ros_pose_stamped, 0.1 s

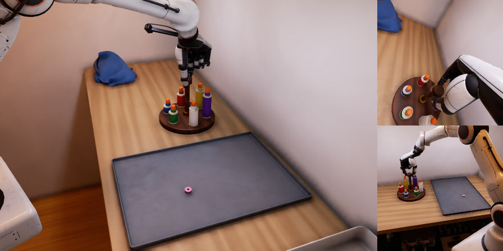R 804 65 170, 0 0 -100, 84 54 0, 19, tips 21 38 176, 21 94 178, 10 63 99, -14 59 88, -31 58 79. Base. Camera 112 -676 603, 58 62 -53, 73 -68 1
pose: {position: {x: 0.8042, y: 0.0647, z: 0.1704}, orientation: {x: -0.482, y: -0.876, z: 0.002, w: 0.001}}
gripper: {position: 0.0191}
thumb: {thumb_x: 0.0206, thumb_y: 0.0382, thumb_z: 0.1762}
index: {index_x: 0.0213, index_y: 0.0944, index_z: 0.1777}
middle: {middle_x: 0.0096, middle_y: 0.0628, middle_z: 0.0985}
ring: {ring_x: -0.0142, ring_y: 0.0591, ring_z: 0.0879}
little: {little_x: -0.0309, little_y: 0.0583, little_z: 0.0790}
base: {forward: 0.0000, left: 0.0000, turn_left: 0.000}

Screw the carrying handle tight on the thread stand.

pose: {position: {x: 0.8041, y: 0.0648, z: 0.1706}, orientation: {x: -0.482, y: -0.876, z: 0.003, w: 0.001}}
gripper: {position: 0.0216}
thumb: {thumb_x: 0.0115, thumb_y: 0.0377, thumb_z: 0.1763}
index: {index_x: 0.0303, index_y: 0.0948, index_z: 0.1777}
middle: {middle_x: 0.0095, middle_y: 0.0627, middle_z: 0.0978}
ring: {ring_x: -0.0142, ring_y: 0.0591, ring_z: 0.0882}
little: {little_x: -0.0312, little_y: 0.0584, little_z: 0.0782}
base: {forward: -0.0002, left: -0.0001, turn_left: 0.000}
